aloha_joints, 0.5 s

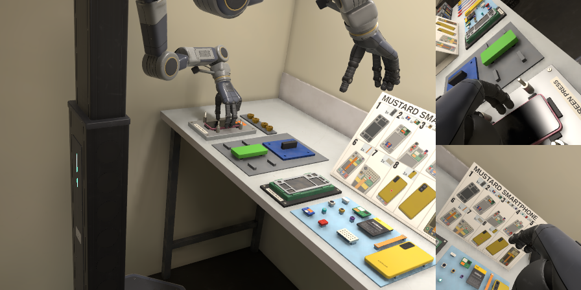R joints -6 102 87 118 -67 -100 -110, 355 -415 381, 0 0 -100, 100 0 0, 96, tips 15 -12 123, 21 106 124, 4 106 125, -13 107 122, -28 104 102. L joints 9 18 14 65 30 -98 -112, 418 216 34, -1 -1 -100, 1 100 -1, 57, tips 15 -11 124, 24 -83 126, 7 -83 126, -10 -41 61, -21 -40 55. Torso joints 752. Base. Camera -490 -1119 679, 51 75 -42, 85 -51 10
[0.164, 0.316, 0.239, 1.143, 0.527, -1.710, -1.955, 0.59, 0.015, -0.011, 0.124, 0.024, -0.083, 0.126, 0.007, -0.083, 0.126, -0.010, -0.041, 0.061, -0.021, -0.040, 0.055, -0.102, 1.782, 1.523, 2.060, -1.177, -1.752, -1.919, 1.00, 0.015, -0.012, 0.123, 0.021, 0.106, 0.124, 0.004, 0.106, 0.125, -0.013, 0.107, 0.122, -0.028, 0.104, 0.102, 0.752, 0.000, 0.000, 0.000]

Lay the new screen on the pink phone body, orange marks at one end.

[0.065, 0.273, 0.208, 1.197, 0.571, -1.652, -1.846, 0.75, 0.015, -0.003, 0.124, 0.024, -0.090, 0.126, 0.007, -0.091, 0.125, -0.010, -0.040, 0.064, -0.021, -0.039, 0.058, -0.103, 1.783, 1.523, 2.061, -1.177, -1.751, -1.919, 1.00, 0.015, -0.012, 0.123, 0.021, 0.106, 0.124, 0.004, 0.106, 0.125, -0.013, 0.107, 0.122, -0.028, 0.104, 0.102, 0.752, 0.000, 0.000, 0.000]
